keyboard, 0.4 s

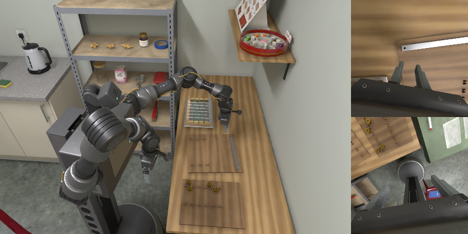R -111 937 711, 0 100 0, -25 0 -97, 110. L 320 1168 1217, 12 99 -4, -35 1 -94, 30. Base. Camera 1268, -1 66 75, 100 1 0

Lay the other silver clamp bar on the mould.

L> d10 r1 s39 i1 e16 j2
